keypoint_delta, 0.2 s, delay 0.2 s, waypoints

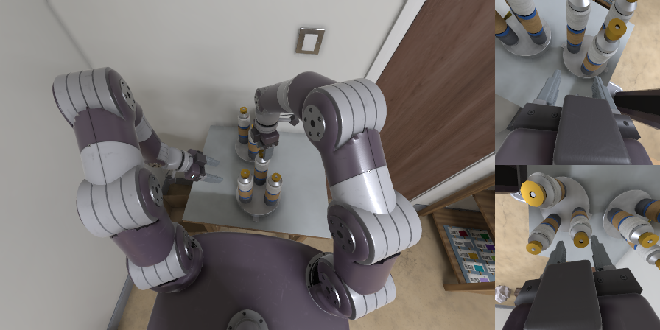R 59 576 433, 1 100 -1, -36 1 93, 50. L -112 633 380, 69 71 16, 23 1 -97, 62. Base. Camera 839, 0 84 54, 100 0 0

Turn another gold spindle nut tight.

R497514505543500547461500457 L501500499500500502500500502
